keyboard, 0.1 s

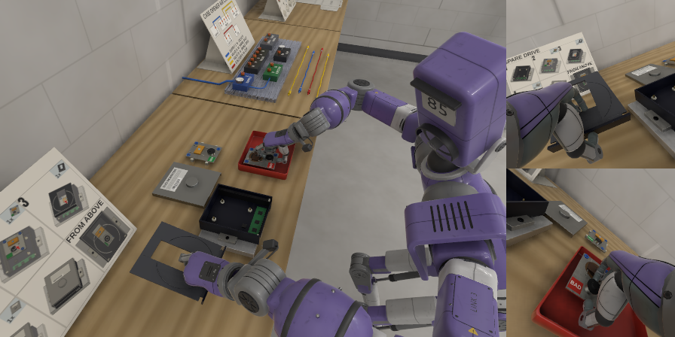R 86 724 794, -8 99 7, -96 -9 26, 22, tips 17 21 107, 17 71 107, 6 45 63, -10 43 55. L -83 654 340, -11 94 33, 94 21 -27, 25, tips 16 -19 107, 17 -75 107, 6 -45 62, -10 -43 55. Base. Camera 1603, 2 69 72, 100 -4 0

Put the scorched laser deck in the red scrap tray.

R> f5 x15 index 0 1 0 L> x15
